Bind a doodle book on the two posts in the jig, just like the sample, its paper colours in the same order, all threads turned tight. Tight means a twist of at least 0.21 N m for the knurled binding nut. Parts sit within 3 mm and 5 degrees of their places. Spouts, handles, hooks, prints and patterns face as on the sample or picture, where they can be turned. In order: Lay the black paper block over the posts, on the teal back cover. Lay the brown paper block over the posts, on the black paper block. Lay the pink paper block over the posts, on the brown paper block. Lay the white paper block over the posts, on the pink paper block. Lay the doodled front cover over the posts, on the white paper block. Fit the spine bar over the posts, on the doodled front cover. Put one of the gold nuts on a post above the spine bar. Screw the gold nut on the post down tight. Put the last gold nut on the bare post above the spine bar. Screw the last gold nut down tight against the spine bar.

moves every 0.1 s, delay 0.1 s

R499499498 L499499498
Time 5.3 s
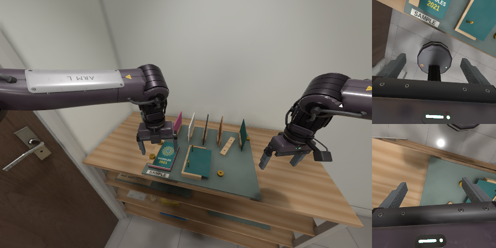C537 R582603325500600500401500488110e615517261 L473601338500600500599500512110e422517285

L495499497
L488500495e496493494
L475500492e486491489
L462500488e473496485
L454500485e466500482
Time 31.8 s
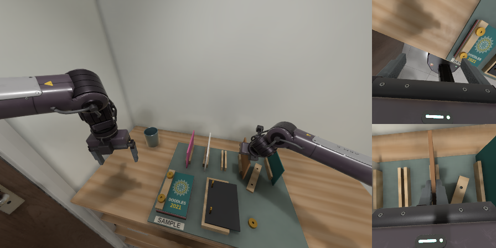C537 R576631366512583555598500479007e620563275 L438601327500600499599500512110e396515266

R497465492501500502500
R493470487502500507500
R490479483503500512500
R487486480503500515500
R486490478504500517500
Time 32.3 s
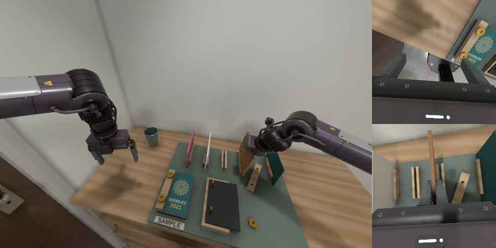C537 R572618359499582558596516479007e625559266 L438601327500600499599500512110e397515267

R485491478505500519500
R485491477504500519500
R485491477504499518500
R485492478505500518500
R486495478505500519500
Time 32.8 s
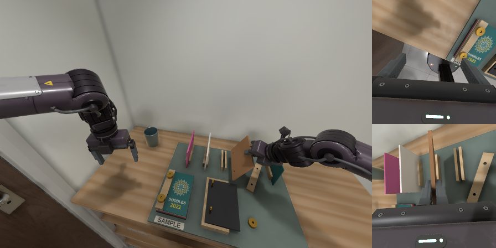C537 R565614348472572564584550481007e630554244 L438601327500600499599500512110e396516267

R487497478504499519500
R487502478504499519500
R487506479505500518500
R488508480505500519500
R489508480505500519500
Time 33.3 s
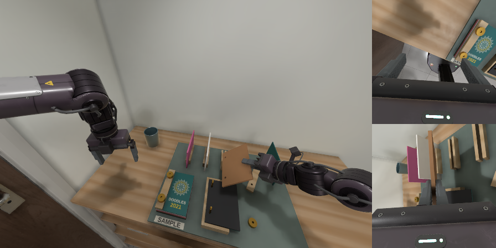C537 R558616336449552568561578486007e630548230 L438601327500600499599500512110e397516267

R489509480505500519500e500502498
R489509480505500518500
R489508480505500518500
R489509479504500519500
R489508480504500519500
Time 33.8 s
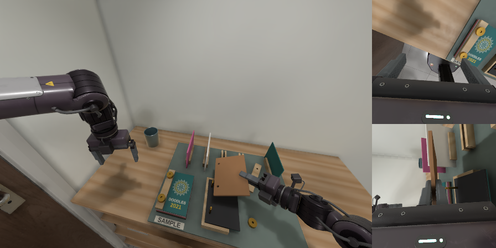C537 R553622326435526572530595493007e630550233 L438602328500600499599500512110e397516267

R490508480505500518500
R491511480505500516500
R492513481504500514500
R493517483503500510500
R495519485502500507500e494527526
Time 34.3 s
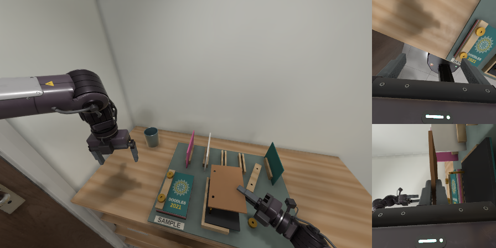C537 R548629315431503572503600499007e629562249 L438602328500600499599500512110e397516267

R496516489e495522514
R497511493
R498504497
hold
hold
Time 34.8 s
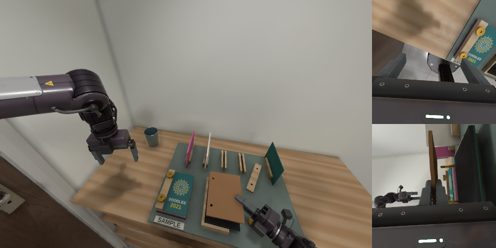C537 R548635312431500572500600500007e628568253 L438601327500600499599500512110e397516267

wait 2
R500502499
R501505499499501501500
R500506499
R499506499500500500500
R499504498
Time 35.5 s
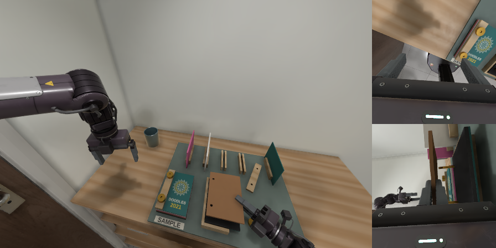C537 R548637312432500573500600499007e627570255 L438601327500600499599500512110e397516267

R499502497
hold
R500502498500500499500
R500505499499500496500
R498509500498500493500
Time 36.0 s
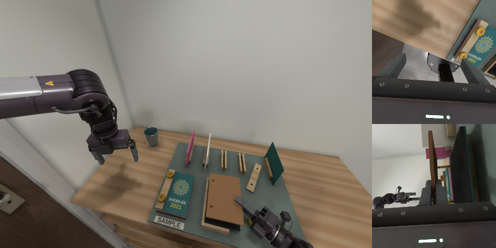C537 R548639312431502573501600499007e627570255 L438601327500600499599500512110e397516267

R497511500498500490500
R498512499498500488500
R499510499498500490500
R499507499498500494500
R499503499499500497500
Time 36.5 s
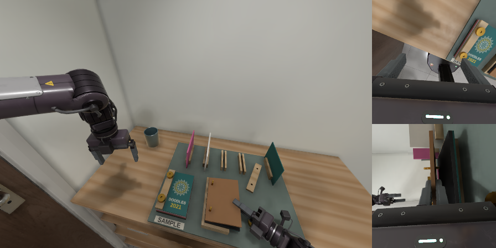C537 R547645312433516572519598495007e628568253 L438601327500600499599500512110e397516267

hold
hold
R499499499500500500510
R499499499500500500509
hold
hold
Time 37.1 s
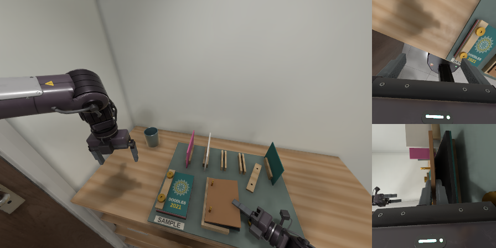C537 R547646312433518572520598494017e628567253 L438601327500600499599500512110e397516267

hold
hold
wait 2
R501502499499500496500
R503504501498500491500
R507503507497500487500
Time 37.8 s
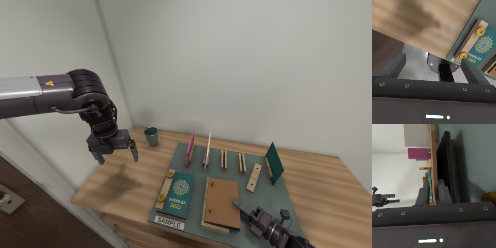C537 R548647313435524572527596493016e629565252 L438601327500600499599500512110e397516267

R511501513497500485500
R513500515497500484500
R513500516496500483500
R513500516496500482500
R513498516496500482524
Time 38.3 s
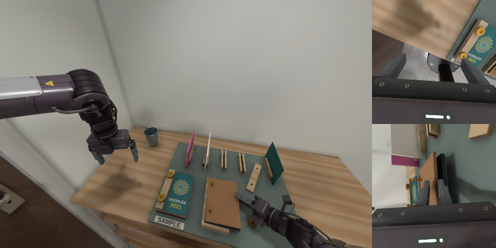C537 R555648321446547570555583487016e630556245 L438601328500600499599500512110e397516267

R512489513496500483500
R509479511496500485500
R503470511496500486500
R496466512497500487500
R487472516497500488500
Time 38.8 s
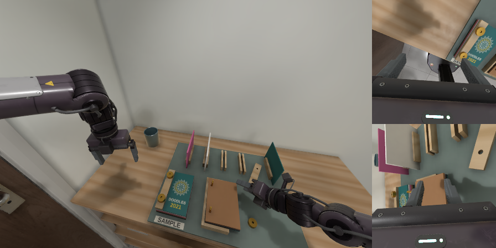C537 R558636329462564566575563482040e630550237 L438601327500600499599500512110e397516267

R477480521497500488500
R469487526497500488500
R464492528497500488500
R462494528497500488500e477526577
R462493528497499488500e465517579
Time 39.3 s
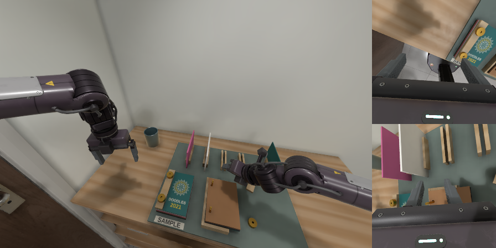C537 R542629343477574563587544480040e625563265 L438602327500600499599501512110e397516267

R462492527497499487500e454511577
R461492527497500487500
R461492527497500488500
R461493526497500488500e435485553
R461493526497500487500e433470547
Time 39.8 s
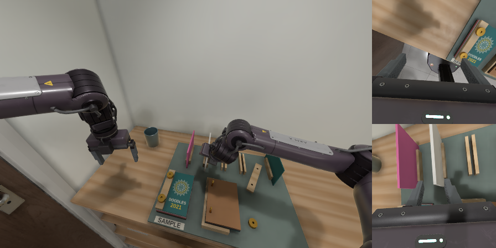C537 R521625359494581559595522479040e596563300 L438601327500600499599500512110e397515266

R463492526497500487500e431465536
R465493524498500489500e434466524
R469493522498500490500e439472514
R479494516499499493500e453482508
R488495508499499496500e472491503
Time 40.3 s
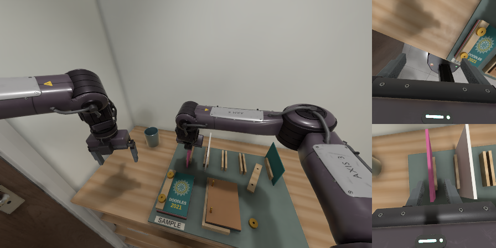C537 R504621372511583555598502478040e565547312 L438601327500600500599500512110e398515266

R496498503e486496501
R500499500e494500501
hold
hold
hold
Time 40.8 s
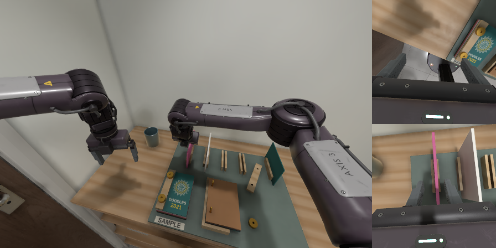C537 R502621373512583555598500479040e561545312 L438601327500600499599500512110e397515266

hold
hold
R502500498
hold
R502499499
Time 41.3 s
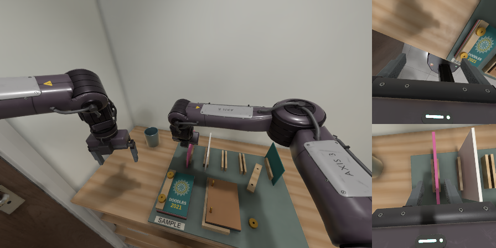C537 R502621373512583555598500479040e562546312 L438601327500600499599500512110e397515266

hold
hold
R502505502e496498500
R503511507e491497501
R504518513e491505502
R505523516501501500500
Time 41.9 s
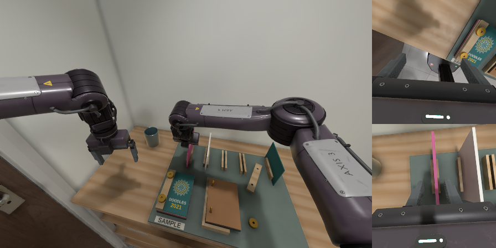C537 R503624376512583555598500479040e560545312 L438601327500600499599500512110e397515266

R506522514
R504517511
R503511506
R502506503
hold
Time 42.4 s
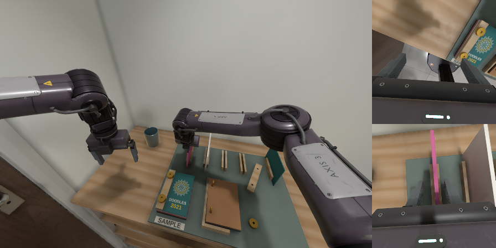C537 R505634382513582555597500478040e558550312 L438601327500600499599500512110e397515266

R501500499
R501499499500500500460
hold
hold
hold
R501499498
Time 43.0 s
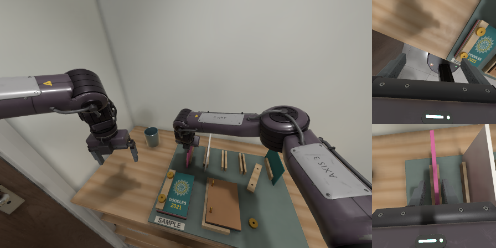C537 R505635383513582555597500478019e558550313 L438601327500600499599500512110e397515266

hold
hold
hold
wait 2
R501491498
R500482496
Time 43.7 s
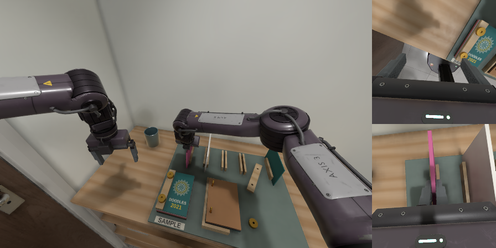C537 R505633383513582555597500478007e558550312 L438601327500600499599500512110e397515266

R500471494
R502465492500500501500
R507469486501500506500
R513478481503500511500
R517484478504500515500
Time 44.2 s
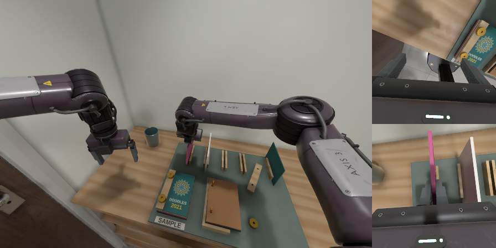C537 R507619377505582557597509478007e570543310 L438601327500600499599500512110e398515266

R520488475504500517500e558501482
R520489473504500518500e559504476
R519489472504500518500e557508471
R519489472504500518500
R519489473504500518500
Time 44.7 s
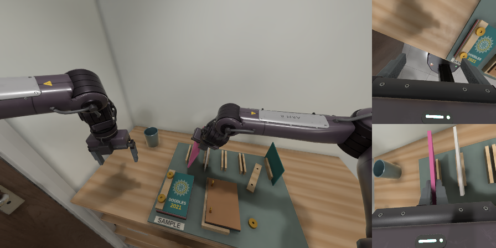C537 R517613363479575563588542480007e602546296 L438601327500600499599500512110e397516266

R519489473504500518500
R519491473504500517500
R518495473504500518500
R517499472504500518500
R517504472504500518500
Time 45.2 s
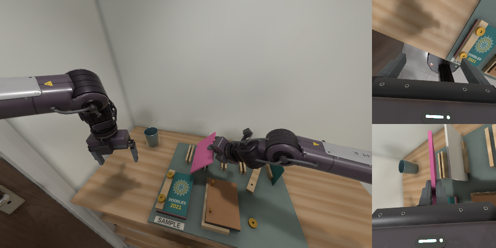C537 R527610349456559568569570483007e625555267 L438601327500600499599500512110e396516267

R516507473505500518500
R516509473505500518500
R516509473505500518500
R516509473505500518500
R516509473505500518500
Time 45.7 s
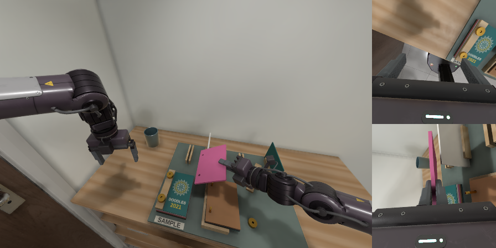C537 R536615334440536571542590490007e631557241 L438601327500600499599500512110e397516267

R516509473505500519500
R516510473504500518500
R516510473504500517500e500500510
R515511473504500517500e500505522
R511515476504500514500e499512528
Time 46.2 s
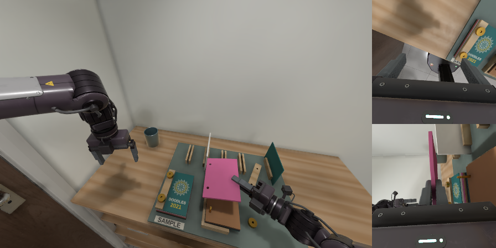C537 R546621320432509573510599496007e631555241 L438601328500600499599500512110e397516267

R507518481503501510500
R503522486502501506500
R500524489e495523522
R498518493e496518510
R498511495e497512506
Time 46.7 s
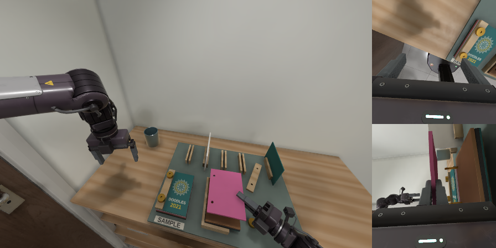C537 R548633312432501573500600499007e629566252 L438601327500600499599500512110e397515267

R499505496
hold
hold
R499499500
hold
hold
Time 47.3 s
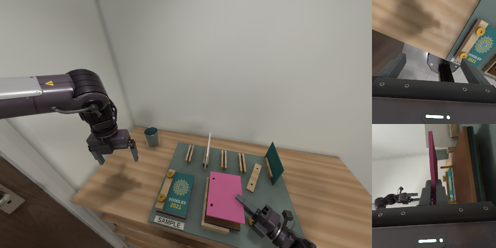C537 R548635312432501574500600499007e628568253 L438601327500600499599500512110e397516267

R499499499
R498499500
hold
R499499499
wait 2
R500501499
R500504499500499501500
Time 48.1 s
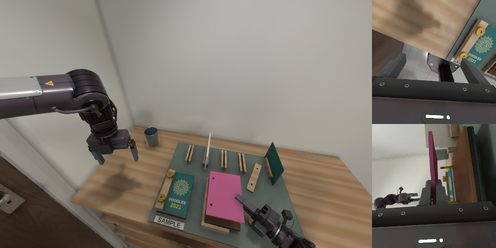C537 R548635312432501574500600499007e628568254 L438601327500600499599500512110e397516267

R500506499
R499506499500500500500
R499504498
R499502497
hold
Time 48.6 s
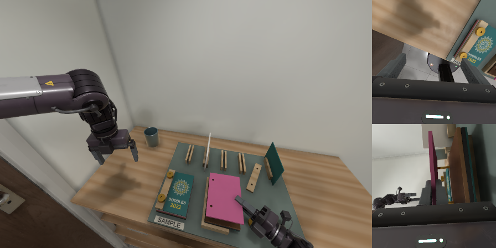C537 R548638312432501573500600499007e627570255 L438601327500600499599500512110e397516267

R500501498
R500505499499500496500
R499509500498500492500
R498511500498500490500
R498512499498500489500
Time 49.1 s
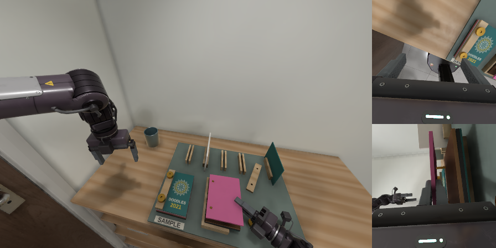C537 R548641312432507573507600497007e628569254 L438601327500600499599500512110e397516267

R499509498498500490500
R499506498498500493500
hold
R499500499500500499500
hold
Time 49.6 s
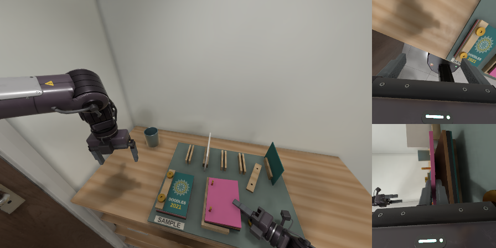C537 R548645312434518573520598494007e628567253 L438601327500600499599500512110e397516267

hold
R500499499500500500510
R500499499500500500509
hold
hold
hold
